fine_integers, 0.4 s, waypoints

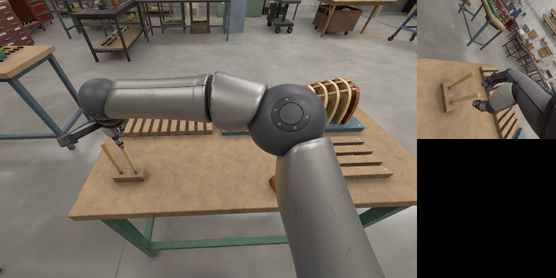R 463 237 193, 0 0 -100, 81 58 0, 32, tips 13 17 105, 20 62 105, 6 61 105, -8 34 56. Base. Camera 131 -3 534, 69 -2 -72, -3 -100 0
46273,23746,19313,14380,27880,-46,3173,1263,1710,10477,1963,6168,10507,554,6118,10496,-807,3419,5559,0,0,0

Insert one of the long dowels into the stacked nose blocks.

46261,23707,16951,14300,27938,-37,3198,1255,1693,10477,1961,6179,10486,507,6144,10519,-806,3440,5568,-1,3,0
